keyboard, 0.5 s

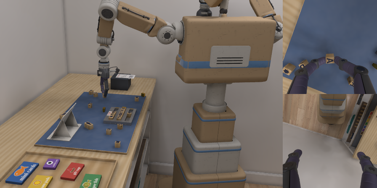R 376 278 1827, 0 100 0, -99 0 -12, 126, tips 0 -74 146, 0 74 147. L -192 575 1556, -1 100 0, 40 0 -92, 15, tips 0 17 146, 0 -15 147. Base. Camera 629, 1 35 94, 100 -2 0

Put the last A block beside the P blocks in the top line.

L> d26 r16 s67 e42 x15 thumb 0 -1 0
